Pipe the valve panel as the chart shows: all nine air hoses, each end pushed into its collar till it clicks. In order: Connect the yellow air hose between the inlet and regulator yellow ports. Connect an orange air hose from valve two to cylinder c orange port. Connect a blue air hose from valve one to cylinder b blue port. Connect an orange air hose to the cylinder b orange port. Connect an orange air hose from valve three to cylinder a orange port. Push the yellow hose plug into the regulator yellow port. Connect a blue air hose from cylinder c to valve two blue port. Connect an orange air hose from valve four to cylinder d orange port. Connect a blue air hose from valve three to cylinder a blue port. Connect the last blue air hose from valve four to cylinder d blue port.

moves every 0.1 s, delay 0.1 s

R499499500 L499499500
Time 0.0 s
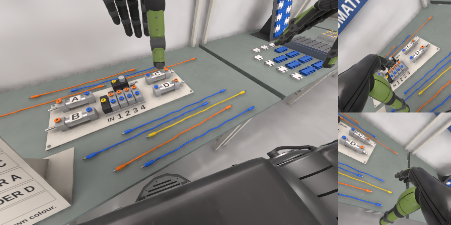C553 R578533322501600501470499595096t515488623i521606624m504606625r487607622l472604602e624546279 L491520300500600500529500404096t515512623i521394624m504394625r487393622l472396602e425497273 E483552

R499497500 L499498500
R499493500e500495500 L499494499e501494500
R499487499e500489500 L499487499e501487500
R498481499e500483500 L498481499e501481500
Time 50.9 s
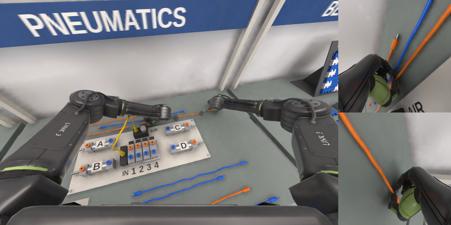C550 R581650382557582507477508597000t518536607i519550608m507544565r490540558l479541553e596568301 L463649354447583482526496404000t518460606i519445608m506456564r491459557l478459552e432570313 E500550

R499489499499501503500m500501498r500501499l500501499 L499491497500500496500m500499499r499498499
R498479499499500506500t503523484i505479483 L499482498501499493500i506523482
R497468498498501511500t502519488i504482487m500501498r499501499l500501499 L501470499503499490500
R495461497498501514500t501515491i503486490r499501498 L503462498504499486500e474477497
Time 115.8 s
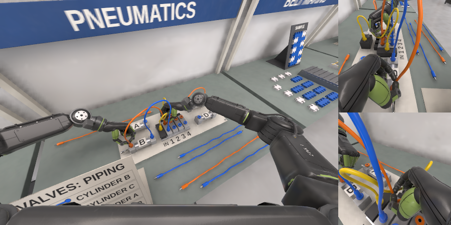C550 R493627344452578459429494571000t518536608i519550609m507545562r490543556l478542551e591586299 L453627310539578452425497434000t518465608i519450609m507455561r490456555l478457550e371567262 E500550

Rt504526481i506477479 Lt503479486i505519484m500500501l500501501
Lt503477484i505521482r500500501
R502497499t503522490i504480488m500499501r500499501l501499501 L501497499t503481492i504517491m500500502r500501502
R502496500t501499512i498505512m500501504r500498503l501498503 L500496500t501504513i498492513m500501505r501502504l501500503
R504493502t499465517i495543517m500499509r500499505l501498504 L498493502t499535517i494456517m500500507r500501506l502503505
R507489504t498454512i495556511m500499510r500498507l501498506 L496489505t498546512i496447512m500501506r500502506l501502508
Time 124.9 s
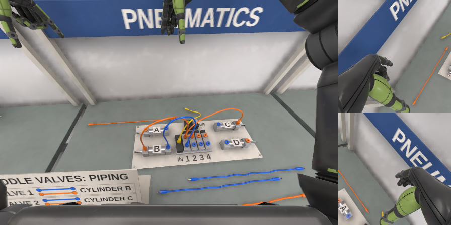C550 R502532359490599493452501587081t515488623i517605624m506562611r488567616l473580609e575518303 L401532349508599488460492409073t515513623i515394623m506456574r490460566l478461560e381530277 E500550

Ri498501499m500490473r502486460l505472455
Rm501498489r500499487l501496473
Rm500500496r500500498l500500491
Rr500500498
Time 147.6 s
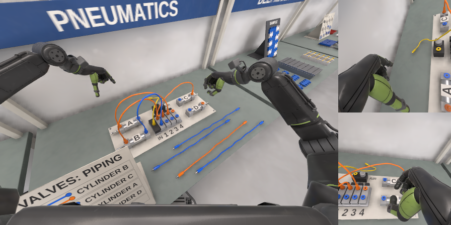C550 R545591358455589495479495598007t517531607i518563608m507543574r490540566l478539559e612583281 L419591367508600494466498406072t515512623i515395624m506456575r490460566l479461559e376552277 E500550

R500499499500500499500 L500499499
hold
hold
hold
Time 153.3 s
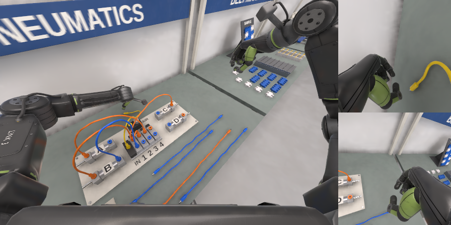C550 R563561355474596501501499600007t517531607i518563608m507543574r490540566l478539559e614564286 L425636377452587495506498400007t518469606i518437608m506456574r490460566l479461560e400565301 E500550

hold
L503506496500501500500
L506514493
L509520490500501499500
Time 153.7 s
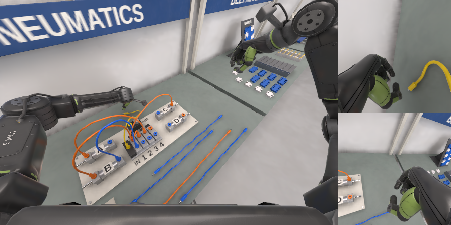C550 R563561355474596501501499600007t517531607i518563608m507543574r490540566l478539559e614564286 L426639376452587495505498400007t518469606i518437608m506456574r490460566l479461560e401567301 E500550

L510521489500501499500
L509520490500501499500
L507515492e506506502
L503508495
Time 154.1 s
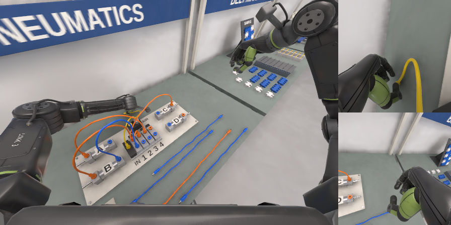C550 R563561355474596501501499600007t517531607i518563608m507543574r490540566l478539559e614564286 L430648372452588496504497400007t518469606i518437608m506456574r490460566l479461560e402571301 E500550

hold
L500499499
hold
hold
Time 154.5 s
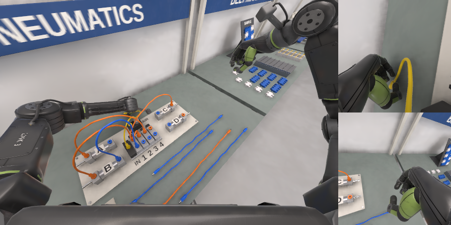C550 R563561355474596501501499600007t517531607i518563608m507543574r490540566l478539559e614564286 L430649372452588496504498400007t518469606i518437608m506456574r490460566l479461560e403571302 E500550

L499500499
L498500500
hold
L499499499
hold
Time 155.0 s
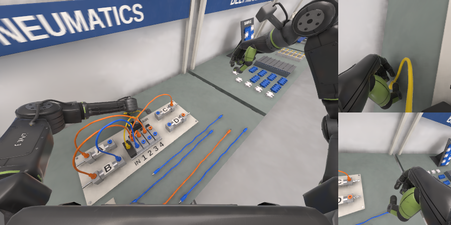C550 R563561355474596501501499600007t517531607i518563608m507543574r490540566l478539559e614564286 L430649372452588496504498400007t518469606i518437608m506456574r490460566l479461560e403572302 E500550

hold
hold
Lt500495500i500505500
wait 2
Li501505500
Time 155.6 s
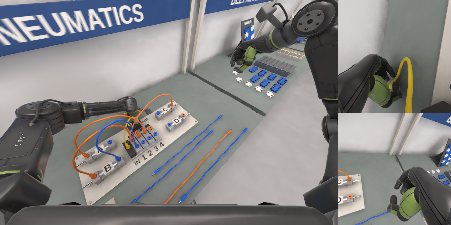C550 R563561355474596501501499600007t517531607i518563608m507543574r490540566l478539559e614564286 L430649372452588496504498400001t518464606i518441608m506456574r490460566l479461560e403572302 E500550

Lt500499500i501505500
Lt500499500i501505500
Lt500503500i500505500
Li501505499
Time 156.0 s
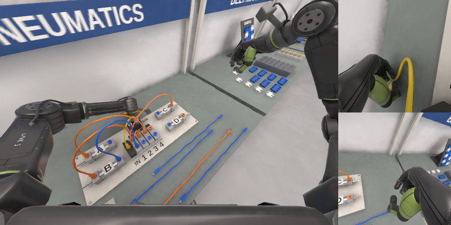C550 R563561355474596501501499600007t517531607i518563608m507543574r490540566l478539559e614564286 L430649372452588496504498400000t518464607i519445609m506456574r490460566l479461560e403572302 E500550

Li501506498
Lt500499499i500501499
Lt500489495i501508494m500500498r500500499l500500499
Lt502480489i504516488m500500497r500500497l500500497
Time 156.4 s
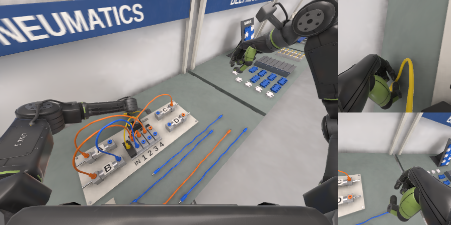C550 R563561355474596501501499600007t517531607i518563608m507543574r490540566l478539559e614564286 L430649372452588496504498400000t518466607i519448608m506456574r490460566l479461560e403572302 E500550

Lt503475484i505521482m500500497l501500497
Lm500500497r500500497
Lm500500497r500500497l501499497
Lt503476483i505521482m500500497
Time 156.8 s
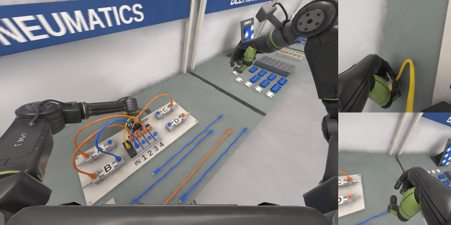C550 R563561355474596501501499600007t517531607i518563608m507543574r490540566l478539559e614564286 L430649372452588496504498400000t518464606i519449608m506456571r490460563l479461557e403572302 E500550

Lm500500497r500500497
Lm500500497r500500497l500500498
L499497500m500500497l500500498
L497494501t503476483i505522481m500500497r500499498l500500498
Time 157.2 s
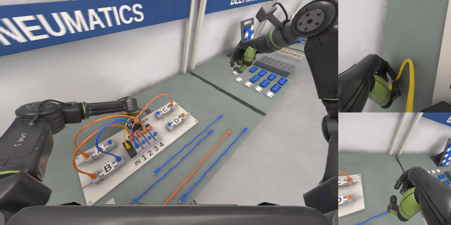C550 R563561355474596501501499600007t517531607i518563608m507543574r490540566l478539559e614564286 L430649372452588496504498400000t518463606i519449608m507456567r490460559l479460554e403572302 E500550

L494488503m500500497r500499498l500499498
L491480505500500499500m500499498
L488470507500500497500m500499498r499499499
L487463507500500494500l500499499
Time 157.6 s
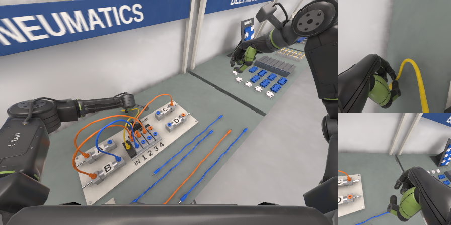C550 R563561355474596501501499600007t517531607i518563608m507543574r490540566l478539559e614564286 L426641375454589496504497400000t518463607i519449608m507455563r490459557l479459551e399568300 E500550

L488458504500500491500r499498499
L490457501501500488500e480479487
L492459499501500486500
R499500498 L494463497501500485500
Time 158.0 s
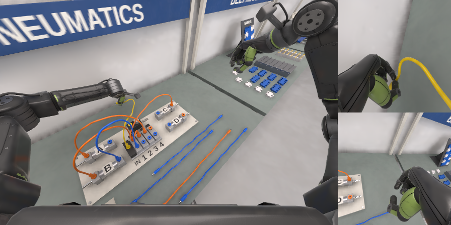C550 R563561355474596501501499600007t517531607i518563608m507543574r490540566l478539559e614564286 L423626376467594497504498400000t518463607i519449608m507455563r490457556l478458551e393561296 E500550

R497502498 L497466495500500485500
R494503498 L499469493500500485500
R491506498 L499471492500501485500
R488509497 L500474491501502485500
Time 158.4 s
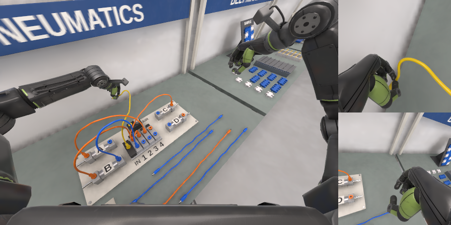C550 R561563355474596501501499600007t517531607i518563608m507543574r490540566l478539559e613565287 L423611374491600498502498400000t518463607i519449608m507455562r490457556l478458551e383556287 E500550

R484513495500499500500 L502476489500502485500
R479517494 L504478487500503485500
R475520494 L505481487500504485500
R471522493500499499500 L505484486500505485500
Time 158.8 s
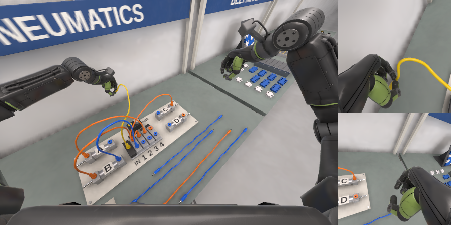C550 R554569354474597500500500600007t517531607i518563608m507543574r490540566l478539559e613567287 L425603370510599499498499400000t518463607i519449608m507455562r490457556l478458551e379555282 E500550

R467523492 L506486485499505486500
R465523492500499500500 L507487484499505487500
R464521491500499500500 L508489483499506487500e493499488
R463519491500498500500 L508491483498507487500
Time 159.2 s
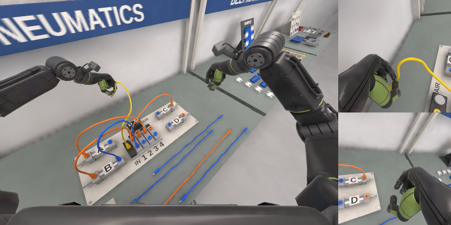C550 R540579351475597500499500600007t517531607i518563608m507543574r490540566l478539559e608572291 L428597364530595496490499400000t518463607i519449608m507455562r490457556l478458551e375556275 E500550

R461515491 L508492483498507487500
R460511491500499499500e476504517 L509494483498506486500
R460507491500499499500 L509496483497506486500
R460502490 L509498482497507487500
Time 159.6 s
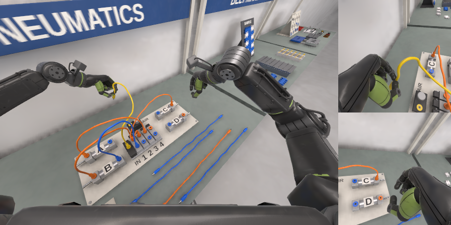C550 R521586348476597499497500600007t517531607i518563608m507543574r490540566l478539559e596576300 L433594356550586489479499402000t518463607i519449608m507455562r490457556l478458551e372557268 E500550

R460499490500499499500 L510500482497507487500
R460497491500498499500 L511502481497507487500
R461498491 L512505481496507487500
R463504491500499500500 L513509481496507487500
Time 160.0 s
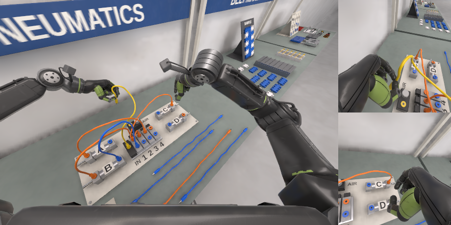C550 R503586344477597498495500600007t517531607i518563608m507543574r490540566l478539559e582576307 L438595348563575479469500405000t518463607i519449608m507455562r490457556l478458551e371560265 E500550

R468516493 L515516483496506489500
R476527495 L515522485497504492500
R487535496 L514524489498502495500
R496535497e502518493 L510523493500501497500
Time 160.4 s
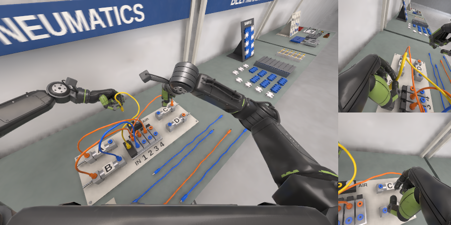C550 R492596342477597498494500600007t517531607i518563608m507543574r490540566l478539559e574581308 L444604342571565472463500407000t518463607i519449608m507455562r490457556l478458551e371565264 E500550

R500530498e505514493 L506519496
R501522499 L503514497
R501511499 L501507498t503475482
hold
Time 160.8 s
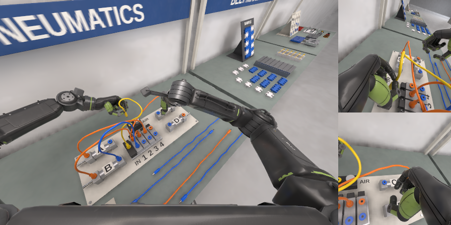C550 R492607342477597498494500600007t517531607i518563608m507543574r490540566l478539559e575586306 L445610341571564472463501407000t518463607i519449608m507455562r490457556l478458551e371567264 E500550

L501499499
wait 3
R502498500 L502498499
R503498500
hold
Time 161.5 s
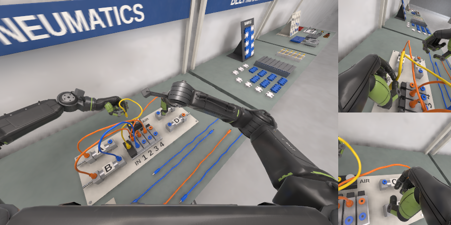C550 R492606342477597498494500600007t517531607i518563608m507543574r490540566l478539559e576586306 L445610341571564472463501407000t518463607i519449608m507455562r490457556l478458551e371567265 E500550

hold
L502507498498500500500
L502515498497500500500
L502519498497500500500
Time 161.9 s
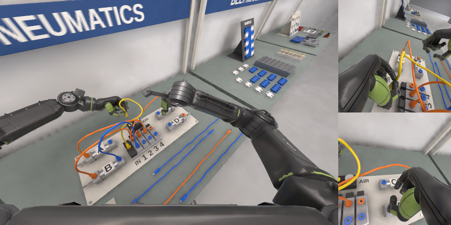C550 R492606342477597499494500600007t517531607i518563608m507543574r490540566l478539559e576586306 L446612341571564471462499407000t518463607i519449608m507455562r490457556l478458551e372569265 E500550

L501518499498500500500
L501517498498500499500
L501516498498500500500e503504505
L501510498
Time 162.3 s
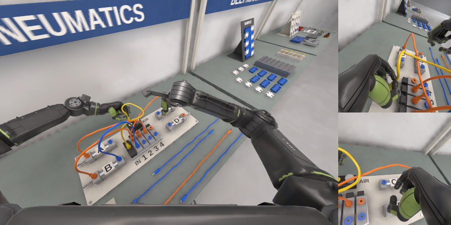C550 R492606342477597498494500600007t517531607i518563608m507543574r490540566l478539559e576586305 L446621341572562468462496407000t518463607i519449608m507455562r490457556l478458551e373571267 E500550

hold
hold
hold
L501500499
L501502500501500499500
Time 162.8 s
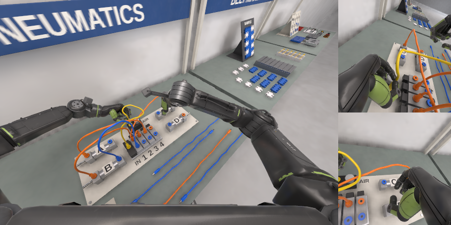C550 R492606342477597498494500600007t517531607i518563608m507543574r490540566l478539559e576586306 L446622341572562468462495407000t518463607i519449608m507455562r490457556l478458551e373571267 E500550

L501504500
L501504499
L501506499
L501507499
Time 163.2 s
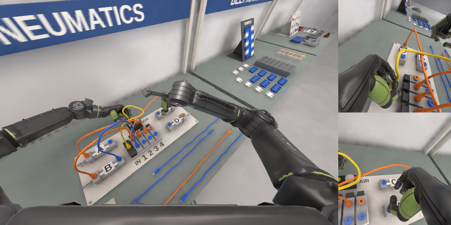C550 R492606342477597498494500600007t517531607i518563608m507543574r490540566l478539559e576586306 L446625341572561468462496407000t518463607i519449608m507455562r490457556l478458551e374573267 E500550

L501505499
hold
hold
L499504499502500506500
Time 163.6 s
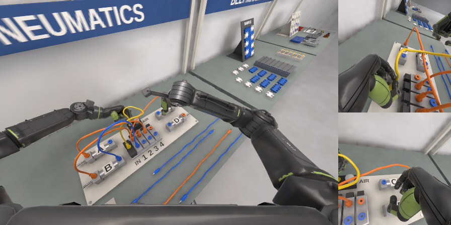C550 R492606342477597499494500600007t517531607i518563608m507543574r490540566l478539559e576586306 L446626341572561468462497407000t518463607i519449608m507455562r490457556l478458551e374573268 E500550

L498507500504500512500
L499507499506500515500
L500508498505501514500
L501510498503501509500
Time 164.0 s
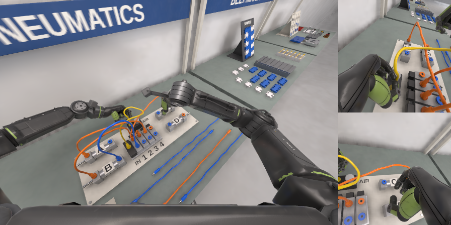C550 R492606343477597498494500600007t517531607i518563608m507543574r490540566l478539559e576586306 L445628342562574473463497407000t518463606i519449608m507455562r490457556l478458551e373570269 E500550

L500511498
L500509498
hold
Lt503476483i505522482
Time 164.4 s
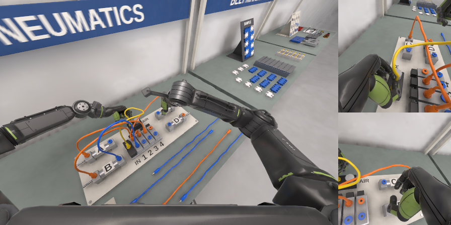C550 R492606343477597499494500600007t517531607i518563608m507543574r490540566l478539559e575586306 L444629343558577474463497407000t518463606i519449607m507455562r490457556l478458551e373570269 E500550

hold
L500506497
L501499497
L502492497
L502493497
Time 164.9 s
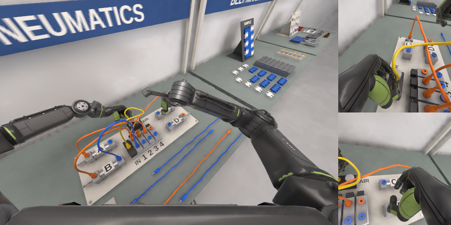C550 R492606343477597498494500600007t517531607i518563608m507543574r490540566l478539559e575586306 L445628342557577473463496407000t518463607i519449608m507455562r490457556l478458551e373569268 E500550

Lt503477484i505521483
Lt502480487i504518486
Lt503478485i505520484
Lt503477485
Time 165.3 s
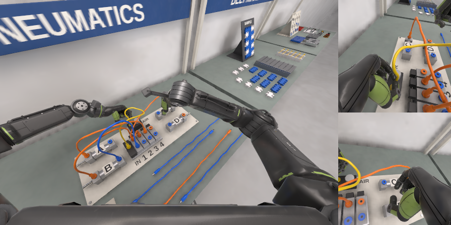C550 R492606342477597498494500600007t517531607i518563608m507543574r490540566l478539559e576586305 L445627341558577473463496407000t518464607i519449608m507455562r490457556l478458551e373569268 E500550

L500496499t502487501i501511500m500500502r500501502l500501501
L499494500t501519518i496477518m500501507r500501504l501502505
L495489502t499541516i496451515r501503507l500501506
L491485502t499548508i495443506m500502508r500502508l501502507
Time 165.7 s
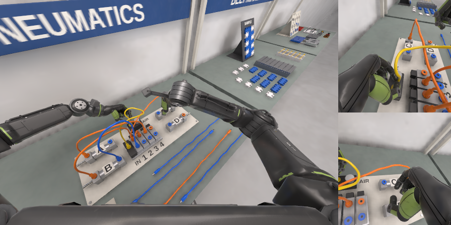C550 R492606342477597498494500600007t517531607i518563608m507543574r490540566l478539559e576586306 L444625342558577473462496407021t518478624i517428626m507456568r490459560l478460555e373568267 E500550

L485477506t497536498i498466497m500500506r500501505
L479469508t498516497r500499503e497488497
L476462509t498505499i500499500l500500501e497487497
R501498499 L476457509500500501500r500500501e498487499
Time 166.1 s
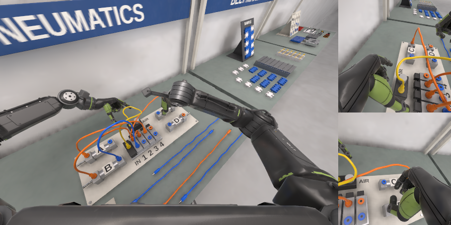C550 R492606342477597498494500600007t517531607i518563608m507543574r490540566l478539559e576586306 L435613345558577474463496407074t515513623i515394623m507456574r490460566l479461559e371564266 E500550

R506493501501500498500 L482453507501499503500e498485499
R512486506501499496500 L488450505502498506500
R521476512500498493500 L496452501503496511500
R528467516499497491500 L503458498504494514500
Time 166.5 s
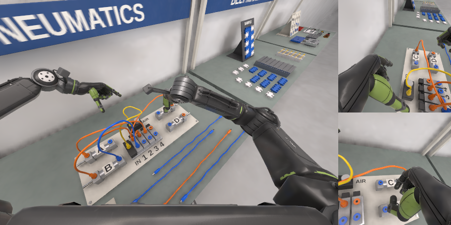C550 R497601345483598499493500600007t517531607i518563608m507543574r490540566l478539559e578581307 L429593348551583478466495406073t514513623i515394624m507456574r490460566l478461560e371557265 E500550

R532462518500496490500 L507464496504493516500
R532462519500496489500 L508469496503494517500
R531462518500496489500 L508472496502494517500
R530464518500496489500 L508474496502494516500
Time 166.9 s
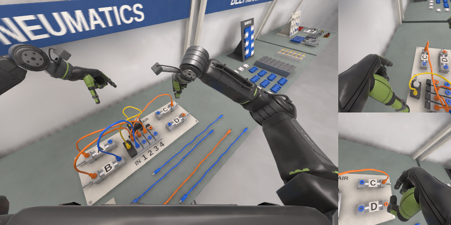C550 R511585353498600497487502599007t517531607i518563608m507543574r490540566l478539559e581568309 L430580347532594486477493403073t514513623i515394624m507456574r490460566l478461560e371551266 E500550

R528467516501497490500 L508477496502494515500
R524470514501497492500e504474501 L507481496502495513500
R520476511501498493500 L506485497501496511500
R515482508501499495500 L505488498500497508500
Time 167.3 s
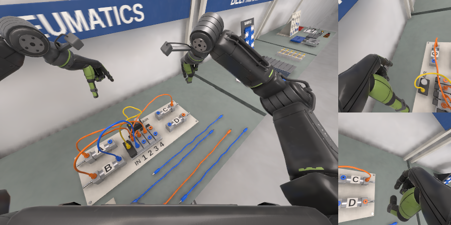C550 R521572360511599498483503599007t517531607i518563608m507543574r490540566l478539559e583558310 L432572346514598490487492401073t514513623i515394624m507456574r490460566l478461560e374546271 E500550

R508491503500499497500 L503493498500499504500
R503496500
hold
hold
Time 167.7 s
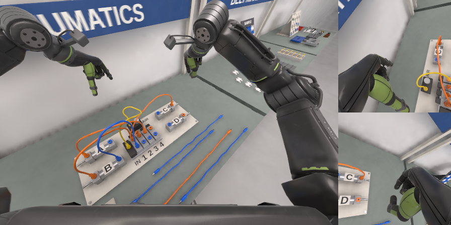C550 R523570361514599498482504598007t517531607i518563608m507543574r490540566l478539559e583556310 L432571346511599490488491401073t514513623i515394624m507456574r490460566l478461560e375545273 E500550

hold
L502499499
hold
R501500499
hold
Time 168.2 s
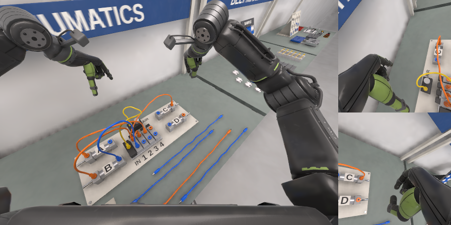C550 R523570361514599498482504598007t517531607i518563608m507543574r490540566l478539559e583556310 L433571346511599490488491401073t514513623i515394624m507456574r490460566l478461560e375545273 E500550

hold
R501499498
hold
B498495503
B493487508
